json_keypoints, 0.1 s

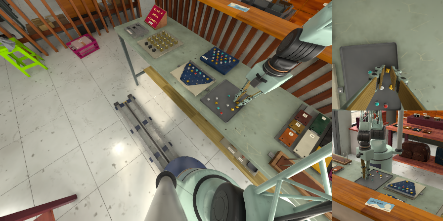R 565 52 890, 0 -1 -100, -52 -85 1, 21. Camera 34 243 1457, 38 24 -89, 52 -85 0
{"arm": {"points": [565.5, 52.4, 1010.0, 576.0, 69.4, 889.9, 554.3, 34.1, 890.1]}}

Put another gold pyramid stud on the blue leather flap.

{"arm": {"points": [565.6, 52.4, 1010.1, 570.6, 60.3, 890.1, 560.1, 43.2, 890.2]}}
